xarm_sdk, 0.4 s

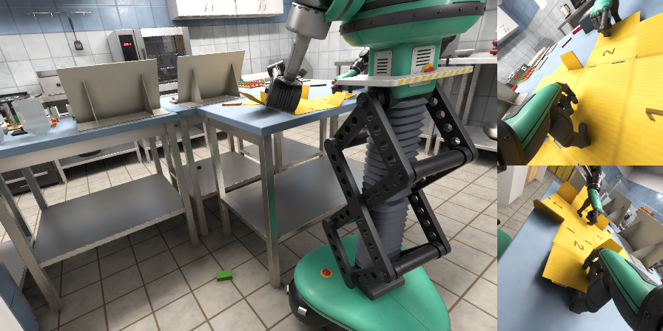R 513 -267 861, 5 18 -98, 17 97 18, 27, tips 16 18 106, 16 76 108, 6 44 74, -10 40 66, -21 39 60. L 514 29 863, 10 -11 -99, -69 70 -15, 27, tips 15 -18 106, 16 -76 107, 6 -44 74, -10 -40 66, -21 -39 60. Base. Camera -559 660 1117, 86 -32 -40, -38 -92 -9
right.set_servo_cartesian([513.2, -266.9, 861.4, 169.5, 1.0, 170.1])
right.set_gripper_position(242)
right.move_thumb(15.8, 17.6, 106.5)
right.move_index(16.0, 76.5, 107.9)
right.move_middle(6.3, 43.6, 74.2)
right.move_ring(-9.9, 40.4, 66.4)
right.move_little(-21.1, 39.2, 59.8)
left.set_servo_cartesian([513.6, 29.3, 863.0, -171.5, -0.2, -135.4])
left.set_gripper_position(240)
left.move_thumb(15.3, -17.8, 106.2)
left.move_index(16.2, -75.9, 107.3)
left.move_middle(6.0, -43.7, 74.3)
left.move_ring(-9.8, -40.3, 66.2)
left.move_little(-21.3, -39.2, 59.6)
base.move(0.0, 0.0, 0.0)

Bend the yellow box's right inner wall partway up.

right.set_servo_cartesian([512.8, -247.6, 901.4, 161.9, 0.6, 170.0])
right.move_thumb(16.6, 17.2, 106.6)
right.move_index(15.9, 76.1, 108.1)
right.move_middle(6.3, 43.5, 74.2)
right.move_ring(-10.0, 40.0, 66.3)
right.move_little(-21.5, 39.2, 59.7)
left.set_servo_cartesian([513.7, 29.4, 860.5, -171.5, -0.3, -135.4])
left.set_gripper_position(243)
left.move_thumb(15.7, -17.4, 106.4)
left.move_index(16.0, -76.0, 107.3)
left.move_ring(-9.8, -40.2, 66.1)
left.move_little(-21.1, -39.2, 59.7)
base.move(0.1, 0.0, 0.0)
